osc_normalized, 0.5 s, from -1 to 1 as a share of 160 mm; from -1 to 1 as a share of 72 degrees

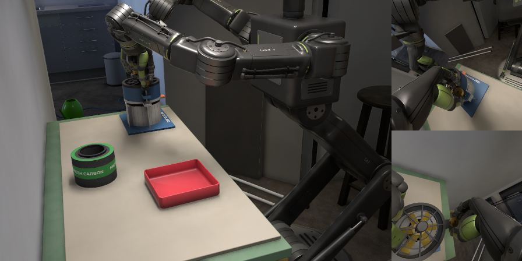R 478 -232 171, -1 0 -100, 84 -54 -1, 25, tips 15 27 124, 23 66 125, 6 67 125, -10 40 66, -21 39 59. L 474 -72 172, -1 -1 -100, 47 89 -1, 24, tips 15 -27 125, 23 -66 125, 7 -66 125, -10 -40 66, -21 -39 59. Base. Camera 672 1103 486, -26 -89 -38, -95 30 -4

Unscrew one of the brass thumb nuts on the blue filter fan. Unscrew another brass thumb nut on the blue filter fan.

[0.002, -0.002, 0.002, 0.005, -0.002, 0.363, 0.89, 0.006, 0.062, -0.011, -0.003, -0.028, -0.004, -0.001, -0.022, -0.005, 0.000, 0.001, -0.016, -0.001, 0.001, -0.012, 0.002, 0.005, 0.000, 0.005, 0.000, 0.365, 0.91, 0.007, -0.095, -0.029, -0.006, 0.042, -0.012, -0.008, 0.042, -0.017, 0.000, -0.001, -0.018, -0.002, 0.000, -0.013, 0.000, 0.000, 0.000]
